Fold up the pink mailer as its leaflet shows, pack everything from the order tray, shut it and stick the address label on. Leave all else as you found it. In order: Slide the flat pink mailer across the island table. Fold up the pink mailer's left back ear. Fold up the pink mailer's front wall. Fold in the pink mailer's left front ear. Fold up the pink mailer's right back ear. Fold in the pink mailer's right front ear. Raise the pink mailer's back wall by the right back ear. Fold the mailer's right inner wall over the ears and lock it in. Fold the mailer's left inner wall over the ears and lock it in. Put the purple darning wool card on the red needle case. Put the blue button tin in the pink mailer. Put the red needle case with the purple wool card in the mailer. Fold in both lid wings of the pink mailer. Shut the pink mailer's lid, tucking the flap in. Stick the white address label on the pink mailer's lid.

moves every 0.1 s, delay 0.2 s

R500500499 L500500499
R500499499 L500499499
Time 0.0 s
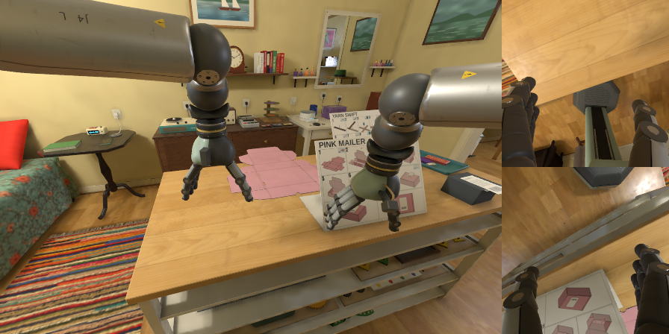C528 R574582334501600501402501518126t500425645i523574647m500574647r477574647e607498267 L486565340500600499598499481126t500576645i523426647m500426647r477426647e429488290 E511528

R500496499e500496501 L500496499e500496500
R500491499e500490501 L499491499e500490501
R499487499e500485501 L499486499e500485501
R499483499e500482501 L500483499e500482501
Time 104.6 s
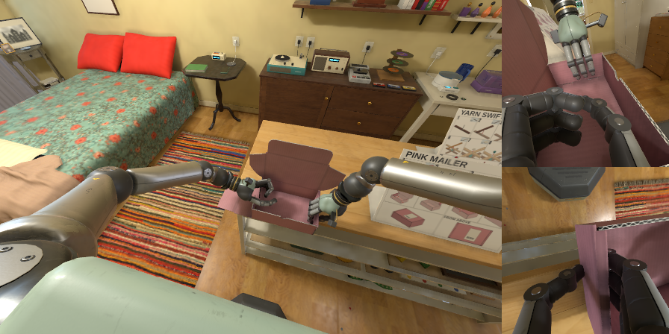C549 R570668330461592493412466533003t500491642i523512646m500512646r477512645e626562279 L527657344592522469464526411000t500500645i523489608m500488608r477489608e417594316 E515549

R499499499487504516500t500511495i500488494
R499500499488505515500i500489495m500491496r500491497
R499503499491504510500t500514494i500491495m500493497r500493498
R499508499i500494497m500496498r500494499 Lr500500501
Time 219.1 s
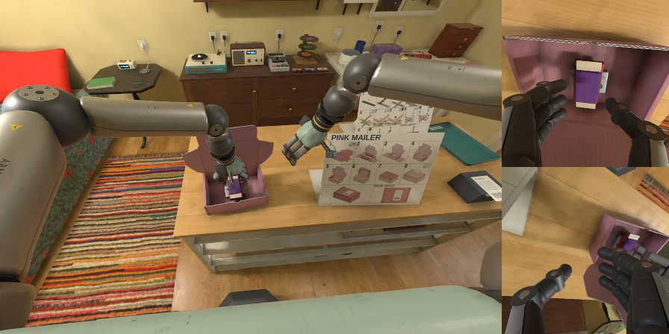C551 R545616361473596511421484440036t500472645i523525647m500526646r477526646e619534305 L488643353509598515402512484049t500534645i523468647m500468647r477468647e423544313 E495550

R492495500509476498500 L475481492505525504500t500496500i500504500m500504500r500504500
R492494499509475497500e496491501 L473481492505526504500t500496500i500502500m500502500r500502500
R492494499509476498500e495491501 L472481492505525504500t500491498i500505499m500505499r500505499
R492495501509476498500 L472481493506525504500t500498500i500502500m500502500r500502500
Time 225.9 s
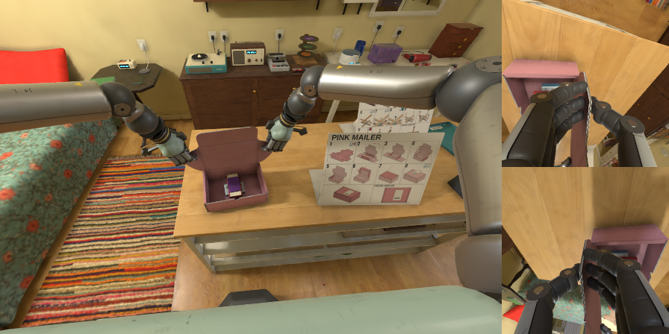C551 R524626383469593519506522403000t500491644i523506646m500506646r477506646e597535319 L448626367522593529470478593000t500509644i523494646m500494646r477494646e389530292 E495550

R498501487492530501500 L507501489494470497500
R497501487492531502500e496502502 L508501489494469495500
R496501488493531503500 L509501490495469494500
R495501488494530504500 L509502491497470494500t500474484m500514493r500517492
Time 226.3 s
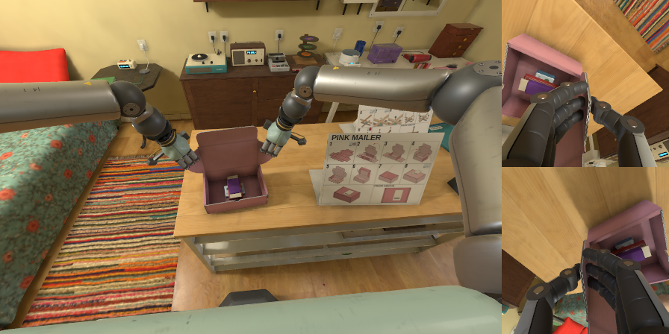C551 R524627378476595520464510407000t500491644i523505646m500506646r477507646e597537319 L450626363514595528432489573000t500509644i523495646m500494646r477494646e391530294 E495550

R494501489495530505500 L510502491498470493500e504504504
R493502490496530507500 L511502492499469492500e503504503
R493502490497530508500t500526484r500484492 L511503493500469491500e502507503
R492502490497530509500 L512504494502469490500r500519490e500509502
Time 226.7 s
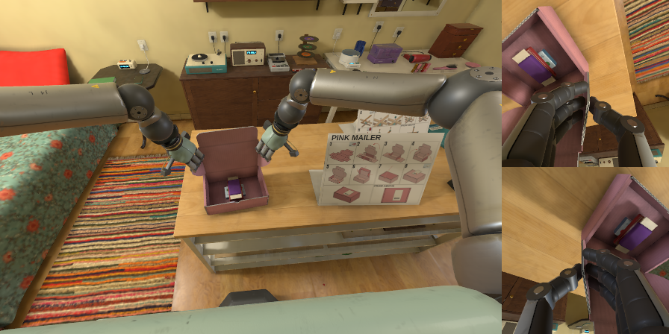C551 R521627373478595522427499432000t500492643i523505646m500506646r477507646e597539319 L454627360511595529406500535000t500509644i523495646m500494646r477493647e392532295 E495550

R491503491498530510500 L512504495503469489500e500509502
R491503492500530511500 L511505496505470489500
R492504492502528512500 L511506496507472490500
R497508489507517511500t500525485m500483492r500482491 L508509491511483492500
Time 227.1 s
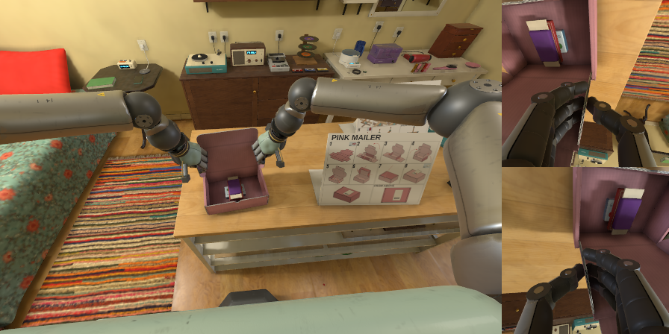C551 R517628370476592532404483476000t500492643i523505646m500506646r477508646e600545319 L460627358510592539403517485000t500508643i523495646m500494646r477493647e392536296 E495550

R502511486513506509500 L505512486515494496500t500476486
R504514484515500508500e529518482 L503515483517499499500
R504516484516498507500 L503518483517502500500
R504518485516497506500 L503520483517504501500e486524488
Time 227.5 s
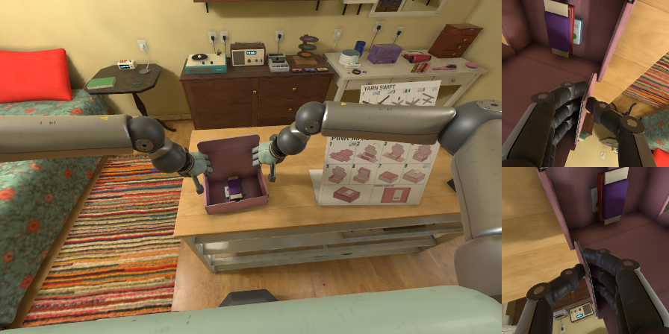C550 R516630365469583547405472487000t500493643i523505646m500507647r477509647e607551316 L463630354510583555407528474000t500508643i523495646m500493646r477492647e390541295 E495550

R503518487515497505500 L502520485516504501500
R503516489512497504500 L502518488513503501500
R503512493509497503500 L500514492509502501500t500477487i500516492e489520487
R502511495508497502500 L501513494507503501500e493516491
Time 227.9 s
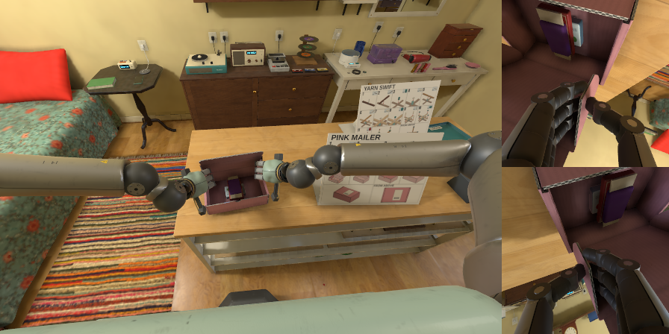C550 R517636359461567563408469477000t500493643i523505646m500507647r477508646e618561307 L464636348512567573406532486000t500507643i523494647m500493646r477493646e384550290 E495550

R502511495507497502500t500523487m500482491r500481491 L500513495507503501500e500515498
R502511495507497502500 L499513495507503502500e506514504
R502511496507496501500 L498513495507504502500i500517490m500516492e510515508
R502512496508496500500 L497514496507504503500e514520511
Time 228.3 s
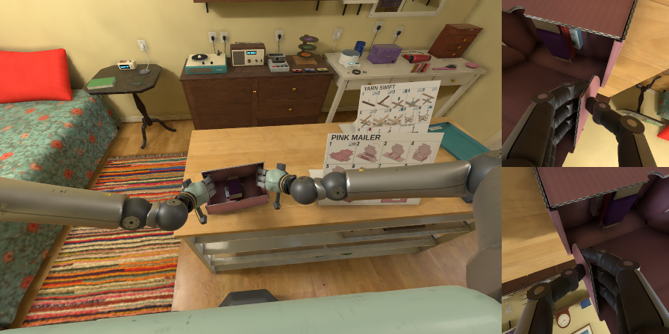C550 R518640357457558569410469470000t500493643i523506646m500507647r477508646e623568301 L464639345513558580405531492000t500507643i523494647m500493646r477493646e382558287 E495550

R503514496509495500500 L496516495508505504500e512528505
R503515496509494499500 L496516496508506505500e507530498
R502510498506496499500i500485492m500482490 L497512497505504503500e503520496
R501505499
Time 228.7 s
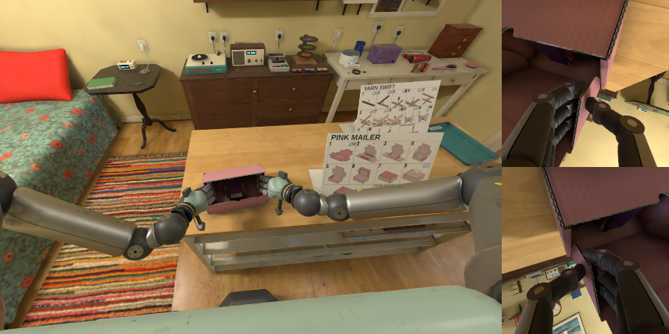C550 R519645355453549573412473461000t500493643i523506646m500507647r477508646e623574298 L464644343516549585404527502000t500507642i523494647m500493646r477493646e386566290 E495550

hold
Lt500478488r500520490
Rt500518491i500489494m500486493r500486493
Rt500506497i500496498m500495498r500495498
Rt500499500i500501500m500501500r500500501
Rr500501500
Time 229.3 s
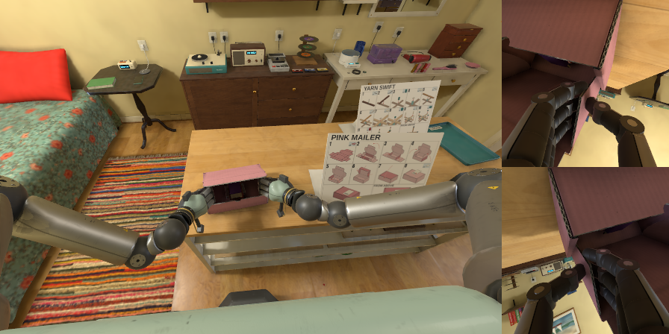C550 R519646355451547574413475458000t500493643i523506646m500507647r477508646e623576297 L463645343517547587403525505000t500507642i523494647m500493646r477493646e387572290 E495550

Rt500499500i500501500
Rt500499500i500501500m500500499r500500499
Rt500497500i500503500m500503499r500502499
Rt500492501i500508500m500509500r500506500
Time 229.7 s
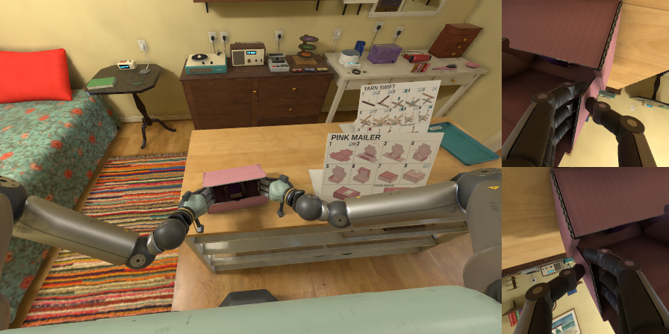C550 R520646355451547574413475458000t500491643i523507647m500509647r477511647e623576297 L463645343517547587403525505000t500507643i523494647m500493646r477493646e387572289 E495550

Rt500490501i500508500m500508500r500506500 Lt500479489i500518490
Rt500490501r500504500
Rt500496501m500502500r500501500
Rt500500501i500502500
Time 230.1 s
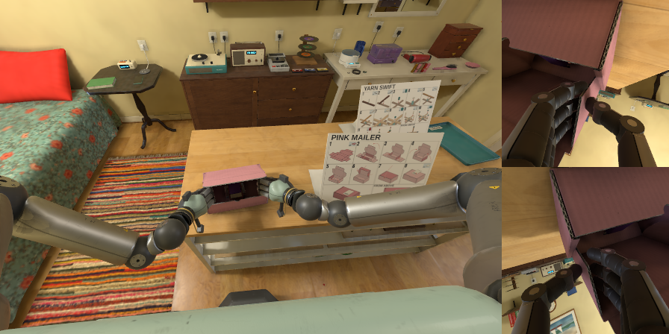C550 R519646355451547573413475458012t500485644i523513647m500515647r477515646e623576297 L463645343517547587403525505000t500507643i523494647m500493646r477493646e387572289 E495550

R500499498500499500500
R503492491499494500500
R507484483498489500500e520476488
R510482482497488500500
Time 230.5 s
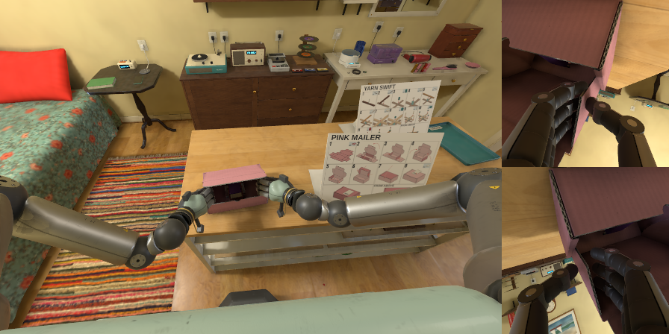C550 R519646354451547573413475458018t500481645i523516647m500517647r477516646e624576297 L463645343517547587403525505000t500507643i523494647m500493646r477493646e387572289 E495550

R510484486495488501500
R513490494491489502500
R517495501488491503500
R519497504487492504500
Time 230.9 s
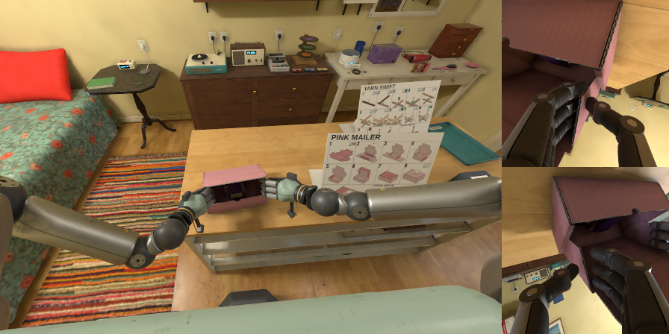C550 R523638347437551559423471444017t500482645i523517647m500517647r477516646e635562289 L463645343517547587403525505000t500508643i523494647m500493646r477493646e387571289 E495550

R518496503486494504500t500498500i500502500m500501500r500502500
R511489495482502506500t500495500i500505500m500505500r500505500
R502482486479510507500t500494500i500506500m500506500r500506500
R498478482478514508500 Lt500480490i500518489m500517491
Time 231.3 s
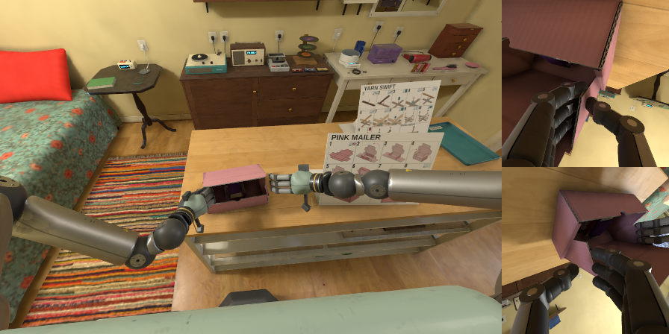C550 R530636348430556544430457443017t500482645i523517647m500517647r477517646e638557285 L463645343517547587403525505000t500508643i523494647m500493646r477493646e387571289 E495550

R498478482478514508500
R497480483478514508500e504488494
R494481484477514508500r500501500e503488497
R487482485477514508500
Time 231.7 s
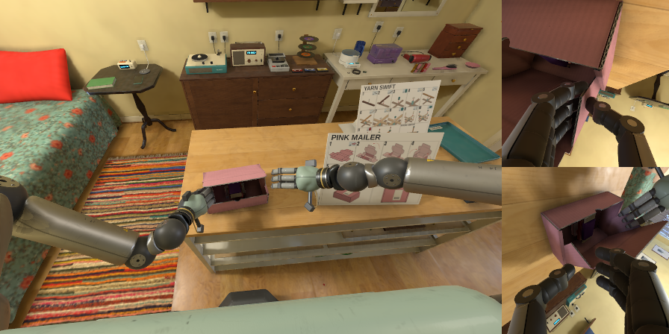C550 R530628341430560537430434474028t500476645i523522647m500522647r477522646e641553280 L463645343517547587403525505000t500508643i523495646m500493646r477493646e387571289 E495550

R480485486477514508500
R469488488478514508500
R459491491478515508500
R453493491477515508500
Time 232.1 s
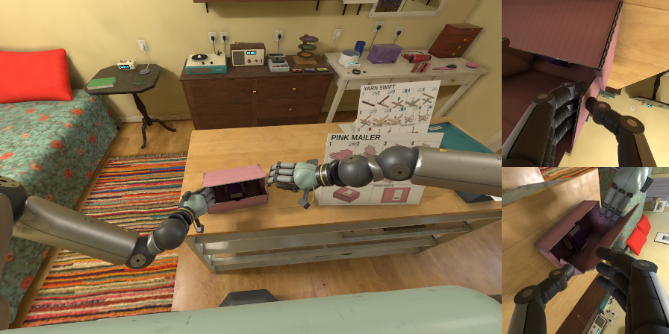C550 R525620335429563531437423513029t500476645i523523647m500523647r477523646e641550281 L463646343517547587403525505000t500508643i523495646m500493646r477493646e387572290 E495550

R454494492477514508500e469497539
R454494492478514509500e468497537
R457494492480514508500e468499532
R473496494487509505500
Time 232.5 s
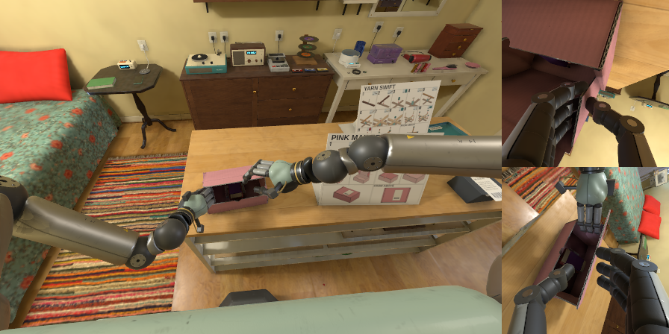C550 R506616331428564525454428551029t500476645i523523647m500523647r477523646e629549297 L463646343517547587403525505000t500508643i523495646m500493646r477493646e387572289 E495550

R492499498
hold
hold
hold
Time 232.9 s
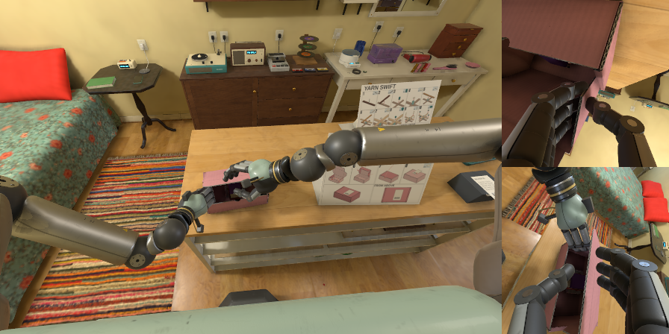C550 R494614329426563522467437570029t500476645i523523647m500523647r477523646e621548306 L464645343517547587403525505000t500508643i523495646m500493646r477493646e387571289 E495550

hold
hold
R500501499
Lt500481491i500519489r500521490
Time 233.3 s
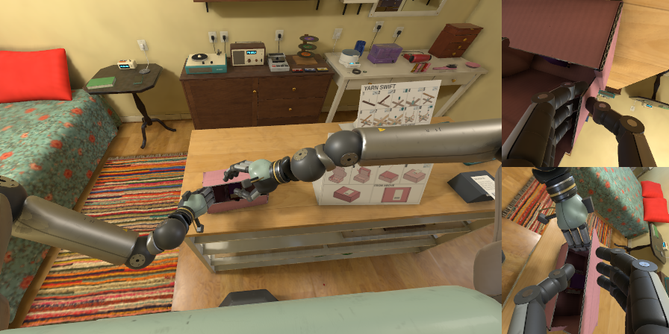C550 R494614329426563522467436570029t500476645i523523647m500523647r477523646e621548306 L463645343517547587403525505000t500508643i523495646m500493646r477493646e387571289 E495550

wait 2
R495508509
R492515517t500502500i500498500m500498500r500499500
R493515517499500500500t500501500i500499500m500499500r500500501
R496512513t500507498i500496499m500497499r500497499
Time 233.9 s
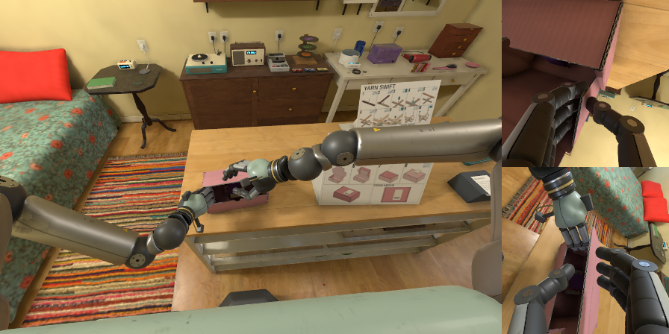C550 R493616332426563522467436570029t500476645i523523647m500523647r477523646e619549307 L463645343517547587403525505000t500508643i523495646m500494646r477493646e387571290 E495550

R499507507t500502500i500499500m500499500r500499500
R500503502r500499500
Rt500507498i500496499m500496499r500495499
Rt500501500i500499500m500499500r500499500
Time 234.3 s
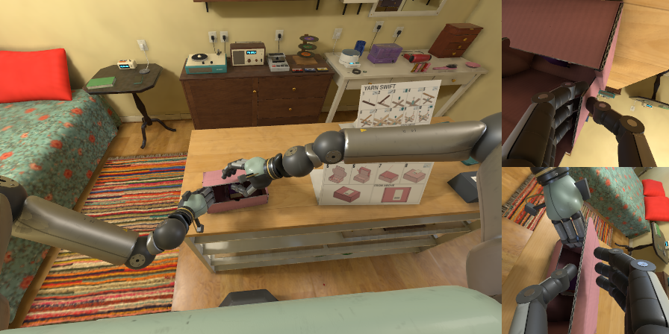C550 R492620336426563522467437570023t500479644i523520646m500521646r477522646e616552309 L463645343517547587403525505000t500508643i523495646m500494646r477493646e387571289 E495550

Rt500503500i500496500m500496500r500496500
Rt500503501i500496501m500496501r500496501
hold
Rt500504500i500495500m500495500r500495500
Rt500505500i500494500m500494500r500494500
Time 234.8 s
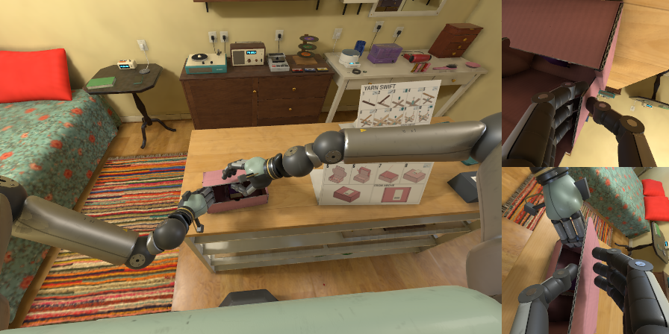C550 R492620337426563522467437570017t500482644i523517647m500517647r477518647e616552309 L463645343517547587403525505000t500508643i523495646m500494646r477493646e387571289 E495550

Rt500500501i500494500m500494500r500494500
Rt500499500i500494500m500495500r500494500
Ri500494500m500494500r500494500
Ri500494500m500494500r500494500
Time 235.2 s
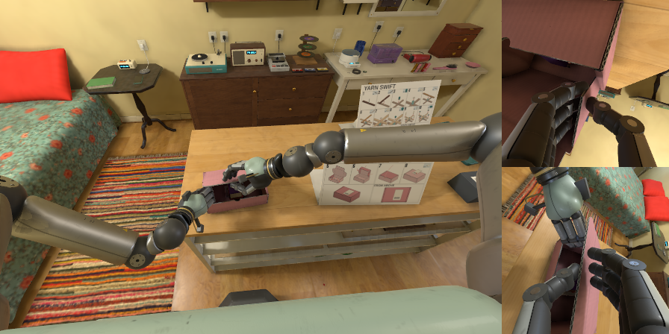C550 R492620336426563522467437570008t500486645i523511647m500511647r477512647e617552309 L463645343517547587403525505000t500508643i523495646m500494646r477493646e387571289 E495550

Rt500508497i500497498m500497498r500497498
Rt500519492i500492496m500493496r500492496
Rt500502499i500498499m500498499r500498499
Rt500510495i500493498m500491497r500492497
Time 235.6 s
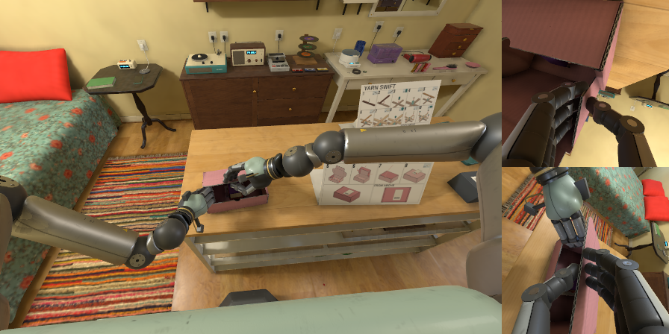C550 R492620337426563522467437570001t500486644i523505646m500506646r477506646e616552309 L463645343517547587403525505000t500508643i523495646m500494646r477493646e387571289 E495550

Rt500520489i500487495m500485494r500486494
Rt500527484i500485493m500483492r500484492
hold
Rr500486493
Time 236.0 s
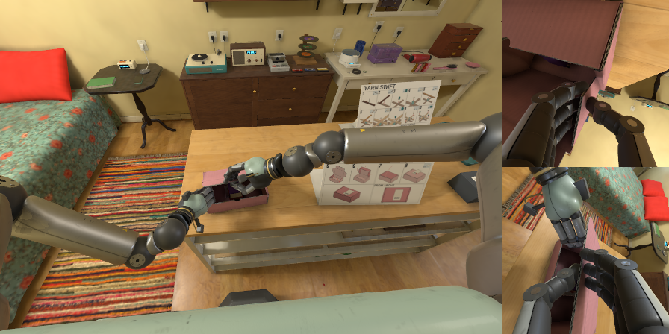C550 R491620337426563522467437570000t500488644i523502646m500503646r477503645e617552309 L463645343517547587403525505000t500508643i523495646m500494646r477493646e387571289 E495550

hold
hold
Lt500481492i500519488m500517490r500521489
hold
R501501499
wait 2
Lt500490496i500510495m500509496r500511495
Lt500500499i500500501m500501500r500501500
Lt500501500i500499500m500499500r500499500
hold
Lt500501500i500499499m500499499r500500499
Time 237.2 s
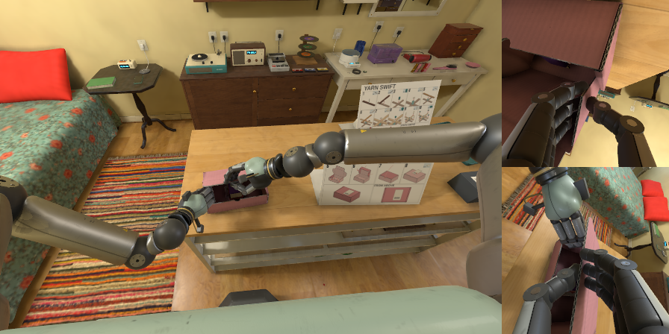C550 R492620337425563522467437570000t500488644i523502646m500503646r477503645e617552309 L463645343517547587403525505000t500509644i523494647m500493646r477492647e387571289 E495550

Lt500501500r500500499
Lt500505500i500495499m500495499r500496499
Lt500509500i500491500m500493500r500492499
Lt500510501m500493501
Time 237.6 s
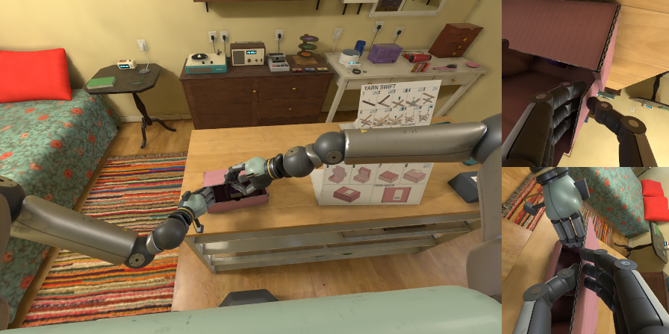C551 R492620337425563522467437570000t500488644i523502646m500503646r477503645e617552309 L463645343517547586403525505002t500511644i523493646m500491646r477490647e387571289 E495550

Lr500496501
Lt500502501r500499501
Lt500499500
L500496494500503500500t500498500i500499500e492497492
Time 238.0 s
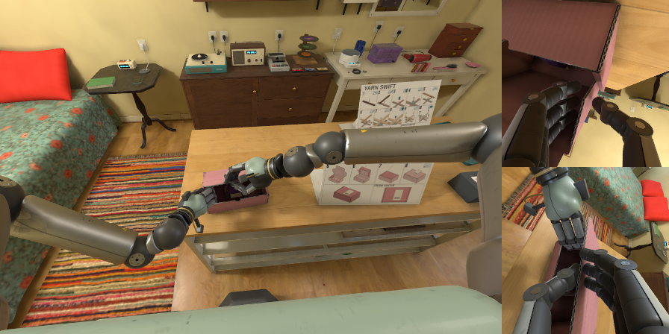C551 R492620336425563522467437570000t500488644i523502646m500503646r477503645e617552308 L463646343517548586403525505017t500519644i523485646m500485646r477483646e387571289 E495550

L500487485499508500500e476491476
R500501498 L498482479498511499500e465484463
L496482480497512498500e465477460
L493486485495511495500e468472458
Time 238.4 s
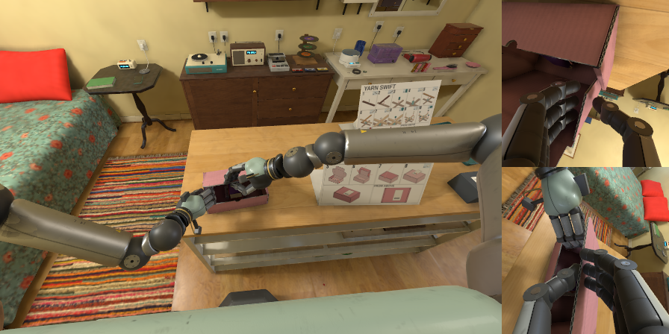C551 R492620336425563522467437570000t500488644i523502646m500503646r477503645e617552308 L463643340521548585404525510017t500519645i523484646m500484646r477483647e382570284 E495550

L488493491492509493500e471472455
Rt500527484i500485492m500486493r500487494 L483497495489508491500e476477454
L482498496488508491500e481483456
L483497499486503491500t500504500i500496500m500496500r500496500e488489467
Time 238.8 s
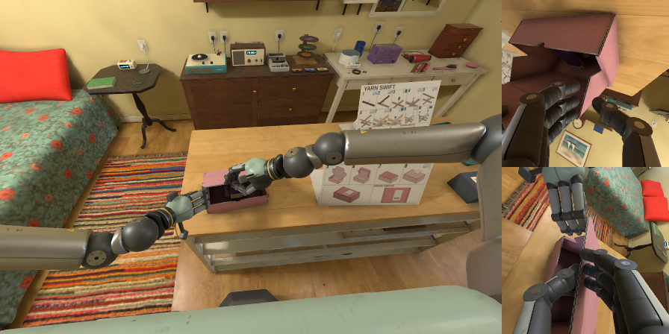C550 R492620336425563522467437570000t500488644i523502646m500503646r477503645e617552309 L460637334537552577408532523017t500518645i523484646m500484647r477483647e368559266 E495550

L487497506483494490500t500507500i500492500m500492500r500493500e496495486
L491496510480487490500t500510500i500490500m500489500r500490500e499497498
L492496511479485490500t500512500i500489500m500488500r500488500
L491496511479484490500t500512500i500488500m500488500r500488500
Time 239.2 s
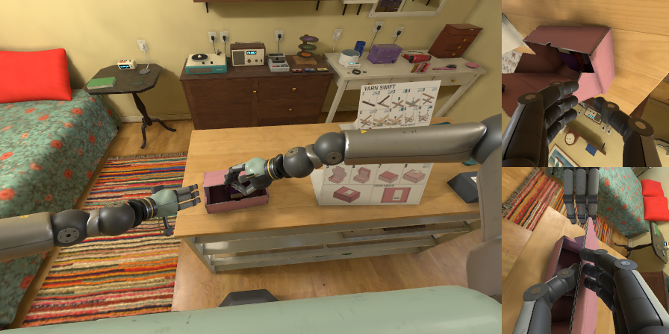C550 R492620336425563522467437570000t500488644i523502646m500503646r477503646e617552309 L453635335547561563416552512025t500522645i523479646m500479647r477479647e363554252 E495550

L492495511480484490500t500513500i500488500m500488500r500488500
L492496511480485491500t500513500i500488500m500488500r500488500
L493497511479485490500i500491500m500491500
L494496512479484490500
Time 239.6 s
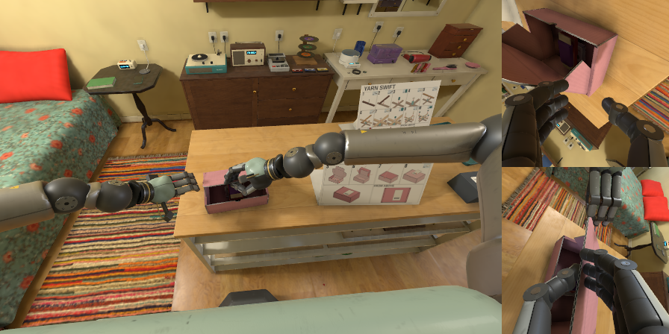C550 R492620336425563522467437570000t500488644i523502646m500503646r477503646e617552309 L450634339544571555424562480049t500534645i523467647m500467647r477467647e364551256 E495550

L496497512480485491500
L497498513480485490500e510490521
L498499514480485490500e509492521
L500499515480485490500e511496522
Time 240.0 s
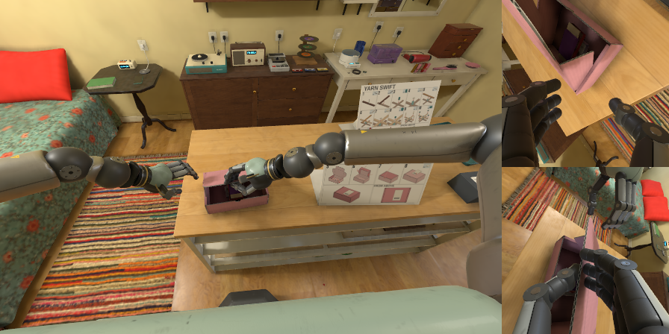C550 R492620336425563522467437570000t500488644i523502646m500503646r477503646e617552309 L447632345545580539445559441067t500543645i523459647m500458647r477459647e367547266 E495550

L502500515480485490500
L504500516480485490500
L506502516480485490500
L507502518480485490500
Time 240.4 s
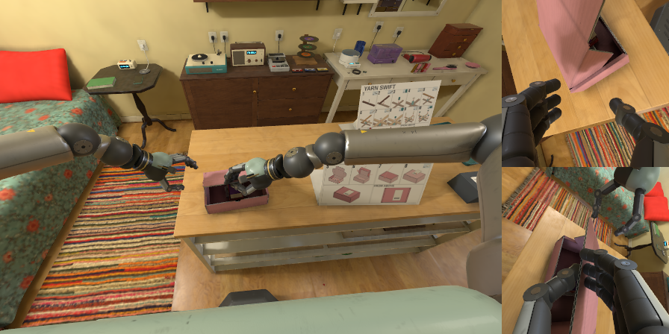C551 R492620336426563522467437570000t500488644i523502646m500503646r477503646e617552309 L447632351550583526467546418067t500543645i523458647m500458647r477459647e371546273 E495550

L507503517480485491500
L507502517480485491500
L508502517480485490500
L507503516481485490500
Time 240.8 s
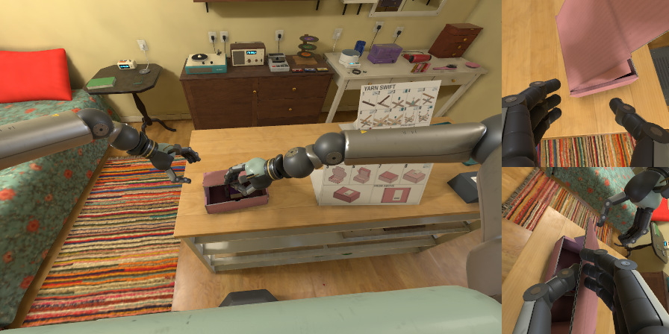C551 R492620336425563522467437570000t500488644i523502646m500503646r477503646e617552308 L450633358558581513493521402067t500543645i523458647m500458647r477459647e378548283 E495550

L507503517481485490500
L507502517481485490500
L508503516480485490500
L509503515480485491500
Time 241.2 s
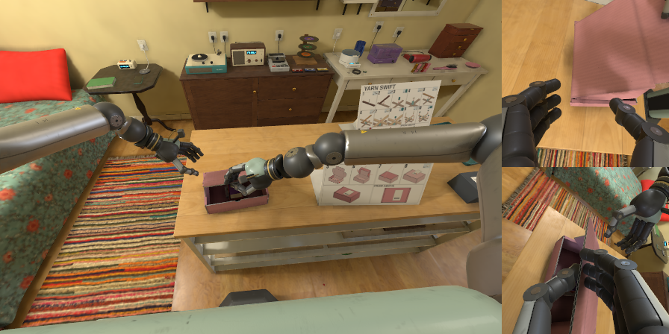C551 R492620336425563522467437570000t500488644i523502646m500503646r477503646e617552308 L453633365568573504517489402067t500543645i523458647m500458647r477459647e386553292 E495550

L510503514480485491500
L514505513484487492500
L521508513488490494500
L531510511493494496500e530521514
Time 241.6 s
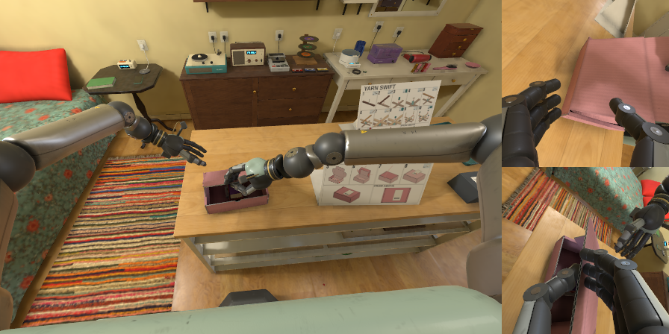C551 R492620336425563522467437570000t500488644i523502646m500503646r477503646e617552308 L457634372578563499534456417067t500543645i523458647m500458647r477459647e396560299 E495550

L543513508e531523512
L544516503e525519508
L537515500e521517505
L526512498
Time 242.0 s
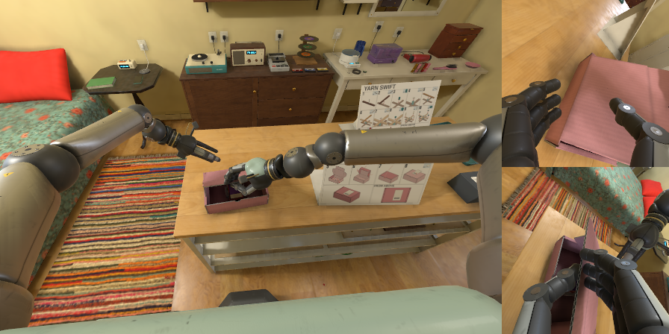C551 R492620336425563522467437570000t500488644i523502646m500503646r477503646e617552308 L471638377582557499538444427067t500543645i523458647m500458647r477459647e408569305 E495550

L511506498
hold
hold
hold
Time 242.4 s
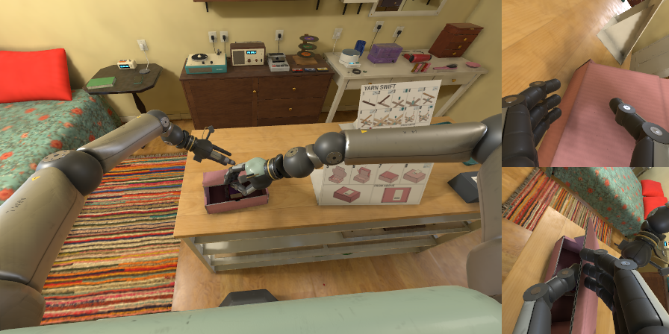C551 R492620336425563522467437570000t500488644i523502646m500503646r477503646e617552308 L482643378582557499539444427067t500543645i523458647m500458647r477459647e414574306 E495550

L503508492
L506514486
L504512489
R500501499502500500500 L501505496
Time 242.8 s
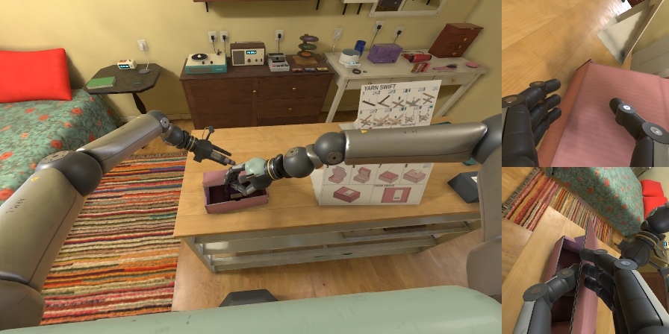C551 R492620336425563522467437570000t500488644i523502646m500503646r477503646e617552308 L482644377582557500539444426067t500543645i523458647m500458647r477459647e413575306 E495550

R500502498509500502500
R500503496517500503500e508513493
R500504495521500504500 L500500498
R500505495523499504500
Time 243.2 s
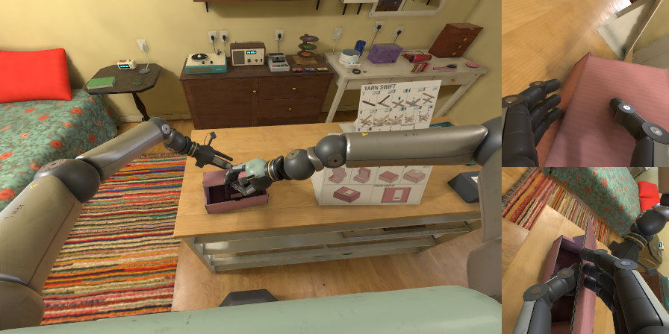C551 R492620336424560526468432566000t500488644i523502646m500503646r477502646e618554307 L484647374582557500539444426067t500543645i523458647m500458647r477459647e411577304 E495550

R501510494526496504500i500483491m500487494r500490495 Lt500501500
R501515493530494503500
R502519495530493500500i500480489m500486493r500493496e501532489 L501500498
R502522497529492498500e496524495 L501499498
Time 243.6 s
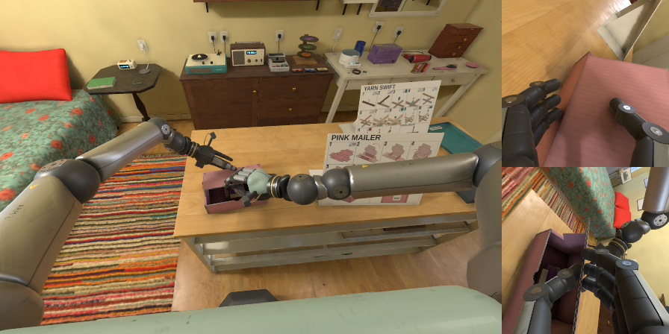C551 R492622334420543542472412539000t500488644i523505646m500504646r477499645e622566302 L483647374582557500539444427067t500543645i523458647m500458647r477459647e411577304 E495550

R500521501526491496500i500476487r500496497 L500499497
R499521505526491494500 L501499497r500505500
R498521509529493493500i500473486r500498500 L502500496r500509500
R498522512533494492500 L502500494r500513500
